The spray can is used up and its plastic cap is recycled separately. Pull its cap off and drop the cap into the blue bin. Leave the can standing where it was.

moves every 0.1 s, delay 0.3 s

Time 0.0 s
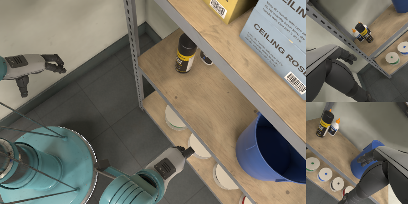C572 R511675268500600500579500562096t515488623i521606624m504606625e447621196 L431678325500600500421500438096t515512623i521394624m504394625e348638347

hold
R502499505502501501500 L504499505
R504498512505502502500 L509497512499499498500
R507497522509504503500 L517495521497499497500
R510495532512506504500 L523493528496498496500
R512494537514508505500 L527491532495497495500
R513494539515508505500 L527490532495497495500e512494517
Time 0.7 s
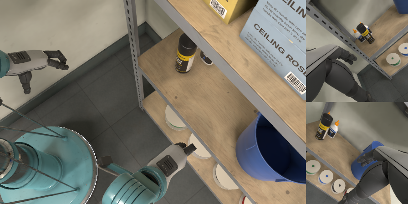C572 R511675271499600503580499561096t515488623i521606624m504606625e448621198 L432677327501600500422500438096t515512623i521394624m504394625e349638348

R513493539516508505500 L527489530495497495500e514493516
R513493540516508506500 L527489527495496495500e514494512
R512493540516508506500 L526488523495496494500e513495508
R512493539516508505500 L525488521495495494500e512495506
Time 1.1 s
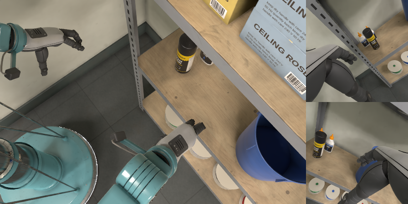C572 R517672288493596525586493550096t515488623i521606624m504606625e450627208 L444673341508599492424501435096t515512623i521394624m504394625e353636354

R512492539516508505500 L524488518495495494500e513496504
R512492539516508505500 L523487515495495494500e513496502
R512492540516508505500 L522487511494494493500e513497500
R511492540516509505500 L522486509494494493500
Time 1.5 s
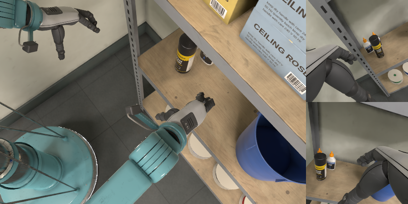C572 R522668306489587548592491538096t515488623i521606624m504606625e451630222 L456668350517598485429502430096t515512623i521394624m504394625e359633358

R511492539516509505500 L521486505494494493500
R511491539516508505500 L520484502494493494500e514497497
R511491540516508506500e510492528 L518484498494492493500e513495501
R511491541515508506500e514488524 L518484494494492493500e513496499
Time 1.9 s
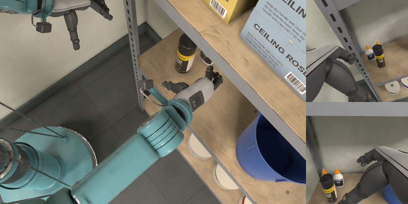C572 R526665324489572568597491524096t515488623i521606624m504606625e452632236 L466662355527594479435502424096t515512623i521394624m504394625e364632359

R511490539515508505500e512487527 L517483490494492493500e512498491
R510490538515508505500e508487532 L515483486493491493500e512501485
R508491532513507504500e507487529 L511485486494492494500
R506494524509505503500e507488521 L508489488496494496500
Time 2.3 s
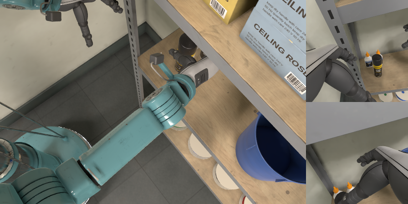C572 R531661339492557582599495513096t515488623i521606624m504606625e456629249 L473656354537589475443501418096t515512623i521394624m504394625e370630358

R504496514505503502500e506491512 L505493492498497497500
L502498496499499499500
R500500501
hold
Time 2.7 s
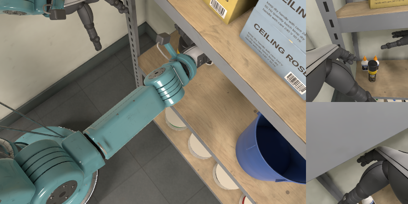C572 R535656354498539592600500502096t515488623i521606624m504606625e460623260 L479649348548583472453498412096t515512623i521394624m504394625e374630352

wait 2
R500503500e500503500 L500503500
R500508500e499509501 L500508500e500508499
R501514500e498515501 L500514500e500515500
R501519500e498521501 L500518500e500519501
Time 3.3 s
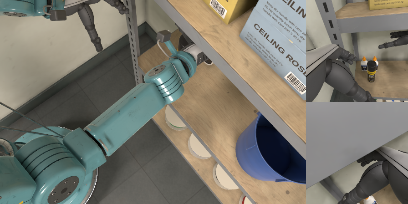C572 R535656354498539592600500502096t515488623i521606624m504606625e461622261 L479649347548583472453498412096t515512623i521394624m504394625e375630351

R500523500e500524500 L500523500e500521505
R500527500e502523499 L500527500e500520510
R500528500e503522499 L500527500e500520510
R501524500e500523500 L500524501e501521506
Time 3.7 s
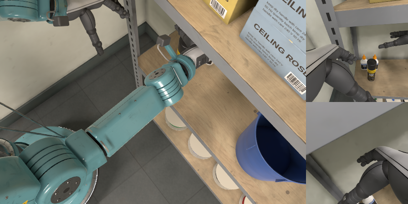C572 R535660354498539592600500502096t515488623i521606624m504606625e460628262 L479653347548583472453498412096t515512623i521394624m504394625e375636351

R500522500e498525501 L500522500e501522502
R500522500e498525501 L500521500e501523501
R500521500e497526501 L500520500e501523501
R500521500e497526501 L500521500e501523501
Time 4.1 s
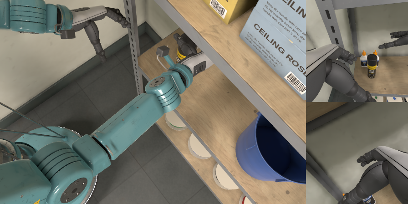C572 R535673354498539592600500502096t515488623i521606624m504606625e461637262 L479666347548583472453498412096t515512623i521394624m504394625e375645355

R500522500e498525501 L500522500e501523501
R500521500e498525501 L500522500e501523501
R500522500e498525501 L500522500e501523501
R500521500e498526501 L500520500e502523501
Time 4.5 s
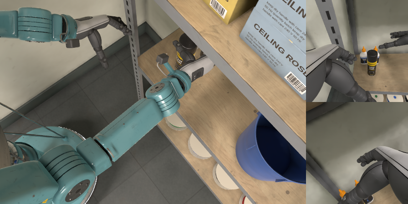C572 R535680354498539592600500502096t515488623i521606624m504606625e460648262 L479673347548583472453498412096t515512623i521394624m504394625e375654355

R500521500e498526501 L500520500e502523501
R500521500e498526501 L500521500e502523501
R500521500e498526501 L500522500e501523501
R500520500e497526501 L500521500e502523501
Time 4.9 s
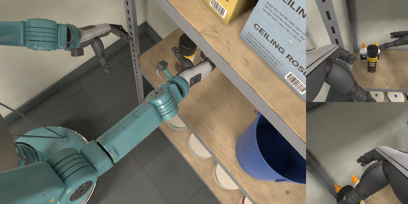C572 R535690354498539592600500502096t515488623i521606624m504606625e459659262 L479683347548583472453498412096t515512623i521394624m504394625e375664356

R500521500e497526501 L500520500e502523502
R500522501e498526501 L500521500e502523502
R500521500e498526501 L500521500e502524501
R500520500e497526501 L500521500e502524501
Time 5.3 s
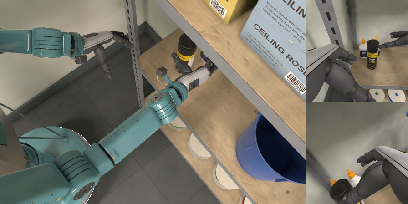C572 R535699354498539592600500502096t515488623i521606624m504606625e458670263 L479692347548583472453498412096t515512623i521394624m504394625e376674356

R500518500e496526502 L500518500e502523501
R500514500e495526502 L500514500e504522502
R500508500e496518502 L500508500e503515502
Re498508501 Le501507501
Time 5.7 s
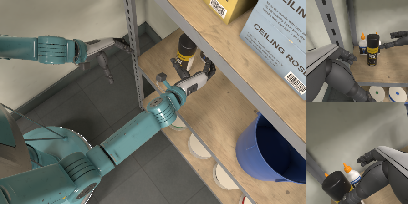C572 R535708354498539592600500502096t515488623i521606624m504606625e457681263 L479700347548583472453498412096t515512623i521394624m504394625e376684357

R500499500
L500501500
R500501500
hold
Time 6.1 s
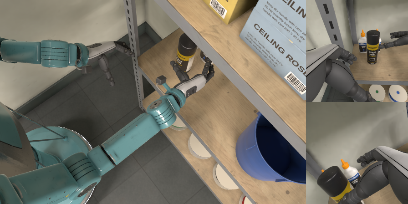C572 R535712355498539592600500502096t515488623i521606624m504606625e455689264 L479705347548583472453498412096t515512623i521394624m504394625e377690357

hold
R500501505t500505501i500495501m500495500
R499501512
R498500520i500495501m500495500
R497501525t500506500i500494500m500495500e505491518
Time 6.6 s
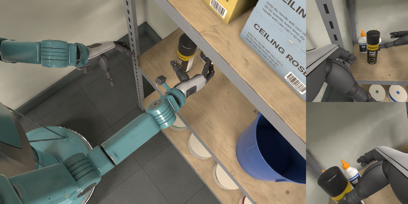C572 R535712354498539592600500502096t515488623i521606624m504606625e455688264 L479705347548583472453498412096t515512623i521394624m504394625e377690357

R498500528t500506500m500495500e509489518
R498501527t500506500i500496500m500495500e509488517
R498501521500501500500t500506500i500496500m500495500e507490514
R498500514t500506500i500495500m500495500
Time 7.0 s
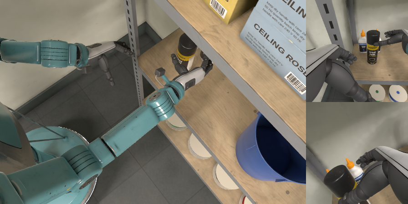C572 R534712360498539592600500502093t515493624i521600625m504601625e457686270 L479705347548583472453498412096t515512623i521394624m504394625e377690357

R499500507t500506500m500495500
Rt500506500i500496500m500495500
Rt500506500i500495500m500495500
Rt500505500i500495500m500495500
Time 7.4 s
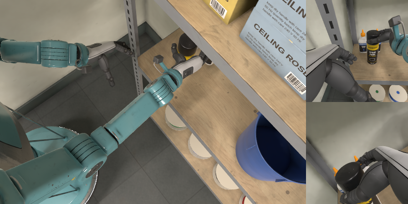C572 R533713371499539592600500501076t515502624i521592625m504594625e460682276 L479705347548583472453498412096t515512623i521394624m504394625e377690357

Rt500505500i500495500m500495500
Rt500499500i500495500m500495500
Rt500499500i500501500m500495500
Rt501523498i500487499m500493499
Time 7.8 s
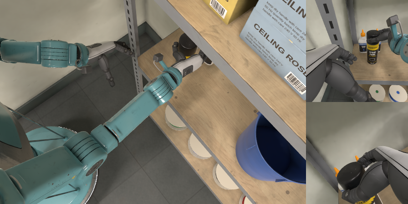C572 R533712372499539592600500501064t515508624i521587625m504588625e460681276 L479706347548583472453498412096t515512623i521394624m504394625e377690357

Rt503547488i499472495m500487497
Rt506561475i499460489m500480495
Rt506559476
Rt506559474i500458487m501477494
hold
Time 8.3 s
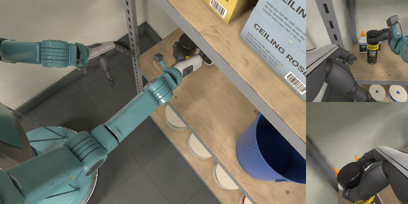C572 R533712372499539592600500501058t515511624i521584625m504584625e460681276 L479706347548583472453498412096t515512623i521394624m504394625e377690357

hold
hold
hold
hold
hold
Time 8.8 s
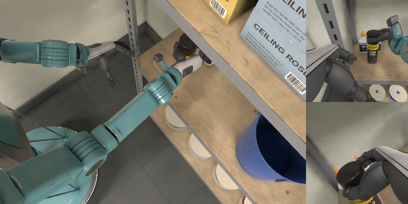C572 R533713371499539592600501501058t516511625i525583625m506584625e460681276 L479706347548583472453498412096t515512623i521394624m504394625e377690357

R501499500
hold
Rt507560473
hold
hold
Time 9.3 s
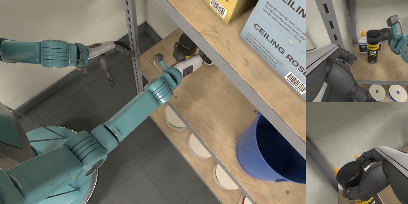C572 R533713371499539592600501501058t516511625i526583625m506584625e460681276 L479706347548583472453498412096t515512623i521394624m504394625e377690357

R500491499 L507500493500499499500
R499482495500499499500e497506492 L516499487499498497500
R497471485501497499500e499511477 L527497485498498495500
R496464474500496499500t511560473m498476494e502514466 L534497487497499493500e522491496
R494461465500495500500e508512454 L535497495496502491500e520489508
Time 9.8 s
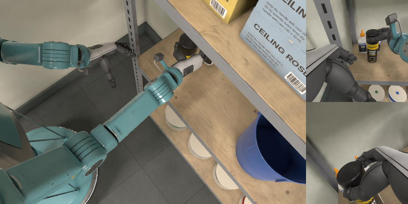C572 R533711371498539592600501501058t513511624i526583625m507585625e459682276 L481706345549582472454498411096t515512623i521394624m504394625e378690356

R491464461500494500500e516507444 L531496503496504490500e514490512
R489468458501493500500e515503443 L527496508496505491500e510492511
R488470456501494500500e510500448 L525497510495505491500e508493509
R488470457501495500500t510560473i494458487 L522499511495505491500e506494508
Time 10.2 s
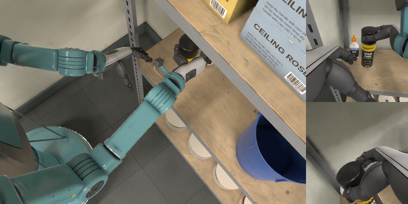C572 R531697360494539592600500507058t515511625i526583625m507585625e460687264 L495704342558575468453499412096t515512623i521394624m504394625e387687354

R488471461 L518499509496504492500e505495507
R490476470 L513501505497503494500
R493482480500500500500 L509501501498502496500
R497489490
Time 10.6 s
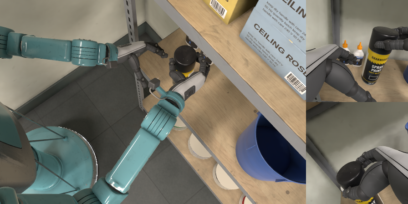C572 R526684342487539591599500514058t516511625i524583625m506584625e464687242 L505703345564565459447499416096t515512623i521394624m504394625e390684358

R499496496
L500500500
hold
hold
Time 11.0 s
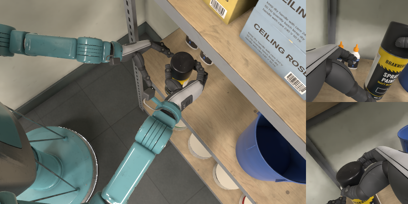C572 R524679335487539591599500514057t519511625i522583625m505583625e463687234 L509703346566561456444500417096t515512623i521394624m504394625e392683359

L504501497t500496501i500505501m500505500
L508503493e509495499
L514505489i500505501m500505500e515490499
L518505487t500493500i500505500m500505500e519487497
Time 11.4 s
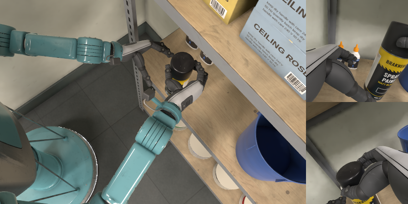C572 R524678335487539591599500514057t519511625i522583625m505583625e463687233 L509703346566561456444500417096t515512623i521395624m504394625e392683359

L519505485t500494500i500505500m500505500e521486493
Rt504560473i498458487m500479494 L518506485t500495500i500504500m500505500e520486493
L515505488t500495500i500504500m500505500e517487494
L510503493t500494500i500505500m500505500e512490495
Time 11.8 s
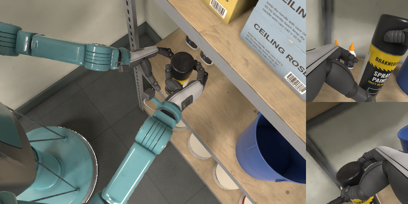C572 R524678335487539591599500514057t519511625i522583625m505583625e463687233 L515705341566561456444500417088t515505624i521403626m504401625e398679358

L505501497t500494500m500505500
Lt500494500i500504500m500505500
Lt500495500i500505500m500505500
Lt500495500m500505500
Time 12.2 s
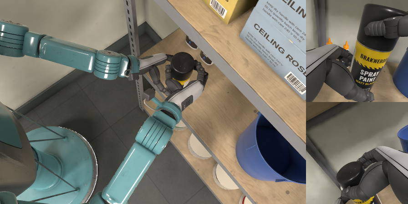C572 R524678335487539591599500514058t518511625i522583625m505584625e463687233 L521707337566561456444500417075t515498624i521408625m504407625e405674355

Lt500495500i500505500m500505500
Lt500495500i500505500m500505500
Lt499500500i500499500m500505500
Lt500489500i500506500m500503500
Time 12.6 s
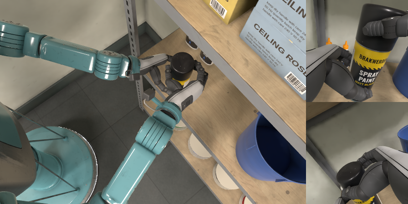C572 R524678335487539591599500514058t518511625i522583625m505584625e463687233 L521707337566561456444500417064t515492624i521413625m504413625e405674355

Lt502465493i499522497m500510498
Lt505445481i499536492m500518496
Lt506441476i499540489m500521494
Rt505560473m501478494 Lt507441475i499543488m500524494
Lt507441474
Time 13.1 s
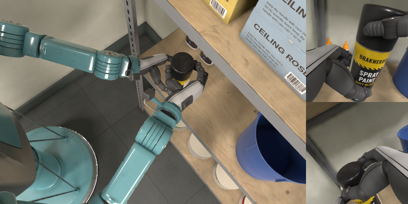C572 R524678335487539591599500514058t518511625i522583625m505584625e463687233 L521707337566561456444500417059t515490624i521415625m504416625e405674355

Lm501524494
hold
hold
hold
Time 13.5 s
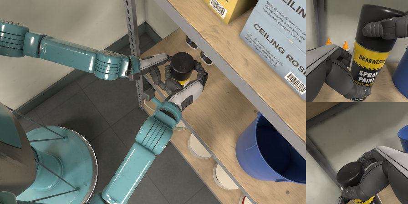C572 R523679335487539591599500515058t517511625i522583625m505584625e463687233 L521707337566561456444500417057t515488625i519415625m503416625e405674355

hold
R501497499501501499500 L500502500
R501495499 L500503500e501498503
R500493499 L499504500e502497505
R500492500 L499506501e501498504
R501489500 L498510501e501498501
R500492499 L500508499e502498500
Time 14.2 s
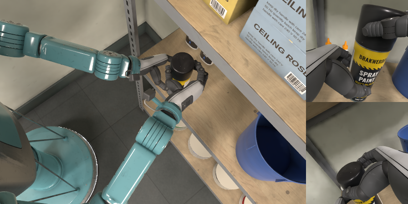C572 R524678334487539591599501514058t516511625i522583625m505584625e464687233 L521707336566561456444500417057t515488625i519415625m503416625e406673355

R499488499 L500508498e502498500
R499487500 L500510499e502499499
R500491500 L500505500e501499500
R500497500 L500501500t505441474
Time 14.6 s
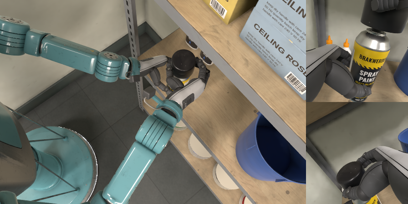C572 R524674334487538592599499514058t516511625i523583625m506584625e465686234 L521710337566562456445500417057t516488625i518415625m503417625e406672356

hold
hold
hold
hold
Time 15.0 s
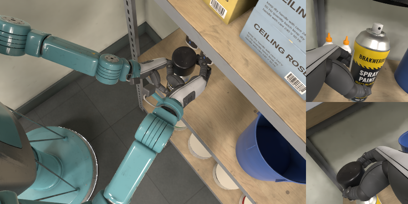C572 R524670334488538592599499514058t516511625i523583625m506584625e466686235 L521713337566561456444500417057t515488625i518415625m503417625e407672356

hold
L500498501
hold
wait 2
R508499495499501500500
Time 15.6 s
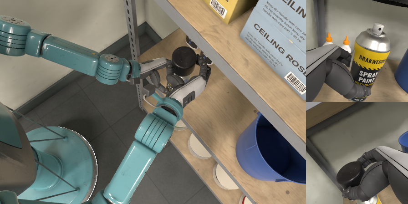C572 R524670334487538592599500514058t516511625i523583625m506584625e466686235 L521713337566561456444500417057t514488625i518415625m503417625e407672356

R518499490
R530498483498501500500
R538497478498502500500
R543496475497502500500
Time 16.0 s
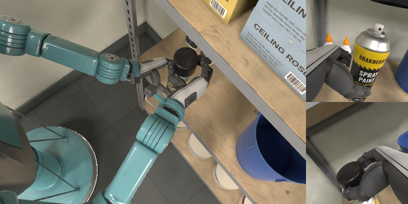C572 R526670333488539591599500513058t516511625i523583625m506584625e467685234 L521713337566561456444500417057t514488625i518415625m503417625e407672356

R545497474497502500500t508560473
R546498473497503499500 Lt505441474
R545499473497503499500
R544500473496503500500
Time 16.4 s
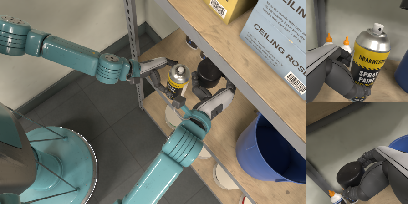C572 R542669324490542590599500511058t516511625i523583625m506584625e474679230 L521713337566561456444500417057t514488625i518415625m503417625e407672356

R544502472496504500500
R543505472496505500500
R542507472496506499500
R542510472496507499500
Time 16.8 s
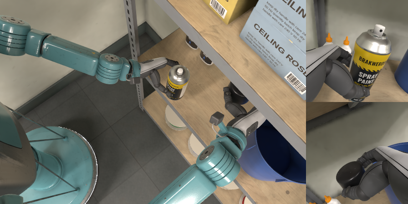C572 R561669313493546588600501507058t517511625i523583625m506584625e483671228 L521713337566561456445500417057t511488624i518416625m503416625e407672356

R541513471496508500500
R538516472496508500500
R533517474497509500500
R525515480497508500500 Lt510441474
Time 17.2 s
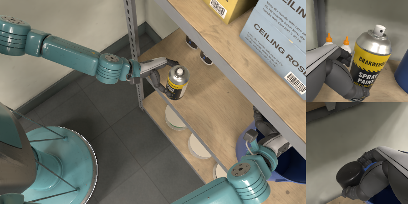C572 R580673301501551586600500499058t517511625i523583625m506584625e489664230 L521713337566561456445500417057t511488624i518416625m503416625e407672356

R517512487498506500500
R509506494
R503502498499501499500
hold
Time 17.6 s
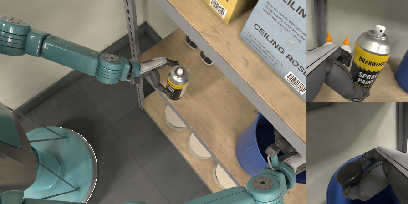C572 R593680291510554583599500488058t517511625i523583625m506584625e493658235 L521713337566561456445500417057t511488624i518416625m503416625e407672356

hold
hold
R500501500t503534493i497478497m499488498
R500502500t499500500i500499500m500499500
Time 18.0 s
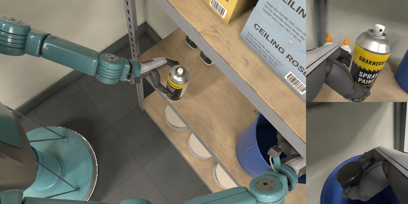C572 R594681290511555583599499487058t517511625i523583625m506584625e494657237 L521713337566561456444500417057t512488624i518416625m503416625e407672356

Rt500499500i501501500m500501500
Rt499499500i501501500m501502500
Rt500500499i500502500m501502500
Rt500499499i500503500m500503500
Rt499493499i500508500m499508500
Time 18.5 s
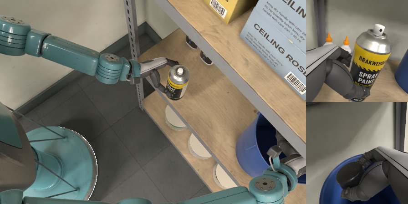C572 R594681290512555583599499487062t518508625i523585625m506585625e494657237 L521713337566561456444500417057t512488625i518416625m503416625e407672356

Rt499489500i499513500m499513500
Rt498487500i499515499m499516500
Rt499487500i499512499m499513500
Rt499490499
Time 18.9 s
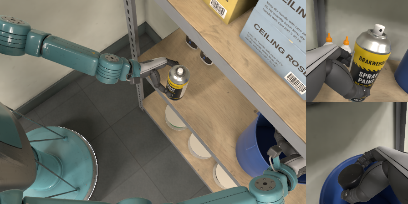C572 R594681290512555583599499487066t517507624i523587625m506587625e494657237 L521713337566561456444500417057t512488625i518416625m503416625e407672356

R498499501
R491499505500497500500
R481498510499493500500
R468498516499489500500
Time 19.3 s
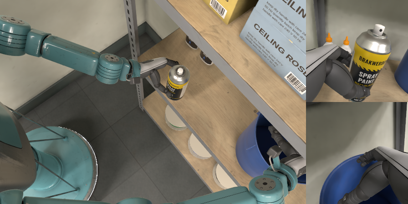C572 R594681290512555583599499487096t515489623i522606624m505606626e494657237 L521713337566561456444500417057t512488625i518416625m503416625e407672356

R458499521499486500500
R452501524499484500500
R450502523498484500500 Lt510441473m501523494
R449504522498484500500
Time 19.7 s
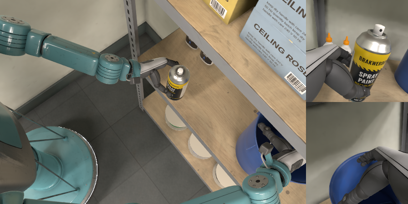C572 R587681294504556583600499495096t515487623i522606624m505606626e491661233 L521713337566561456444500417057t512488624i518416625m503416625e407672356

R449505521498484500500e488509485
R449507521498484500500e488508487
R449508521498485500500e489508490
R451510521498486499500
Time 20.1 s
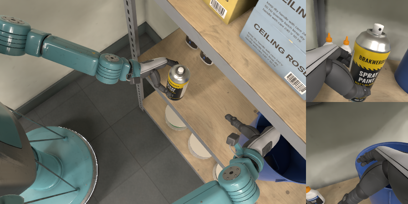C572 R565682303487559580598499517096t515487623i522606624m505606626e485668227 L521713337566561456444500417057t514488625i518416625m502417625e407672356

R456512521498486499500
R467511520498488500500 Lt505441473
R479508517499492501500
R490504510500496500500
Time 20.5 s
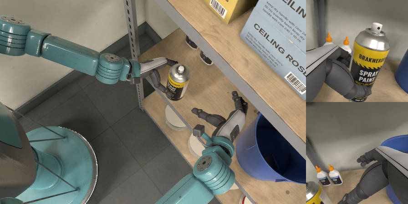C572 R544685312471561573593499537096t515487623i522606624m505606626e480671222 L521713337566561456444500417057t516488624i517415625m501417625e407672356

R497501503
hold
hold
hold
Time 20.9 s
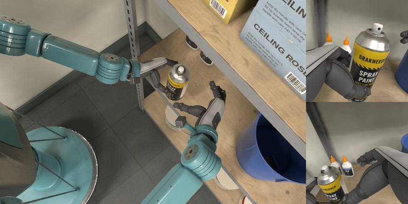C572 R533689318462563568588500548096t515487623i522606624m505606626e479673224 L521713337566561456444500417057t515488624i517416625m501417625e407672356

R497502505t500503501i499494501m500497500
R493505512t500505501i499491501m500495499
R489508520m500496500
R486510525t500504501i500495500m500495500 Lt505441474
R485510527t500506500i500495500m500494500
